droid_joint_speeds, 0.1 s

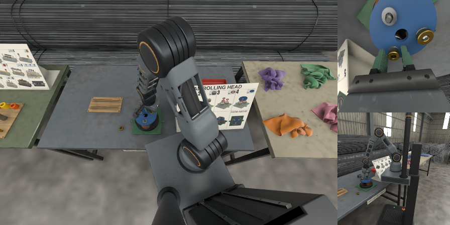R joints -19 30 129 1 21 -116, 380 114 118, -1 1 -100, 72 69 0, 34. Torso joints 572. Base. Head -20 63. Camera -1 145 800, 43 -16 -89, -34 -94 0

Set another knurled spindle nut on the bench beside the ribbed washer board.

[-0.01, 0.02, -0.02, -0.06, 0.02, 2.32, 0.64, 0.000, 0.000, 0.000, 0.00, 0.00, 0.00]
